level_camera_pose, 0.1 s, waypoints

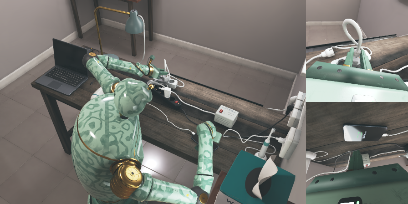R 287 1122 895, 30 82 49, -86 1 51, 0. L 57 1103 1417, 75 47 47, 53 1 -85, 20. Base. Camera 2029, -1 70 72, 100 2 0
R572781474530582549414501551000 L514776604575547547553501415020 B500500500

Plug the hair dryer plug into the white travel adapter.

L514776604575547547553501415000
